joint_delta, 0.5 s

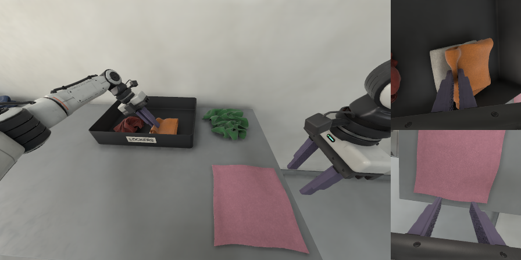R joints 99 64 -84 127 102 -99 -28, 348 -254 147, 0 0 -100, 100 4 0, 59. L joints 81 36 -79 45 110 -83 9, 617 251 55, 3 -50 -87, 3 -87 50, 10. Torso joints 303. Base. Head 6 43. Camera 153 8 478, 73 7 -68, 10 -100 0

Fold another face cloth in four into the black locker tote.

L488499509475512496474496 B500500500 E501500
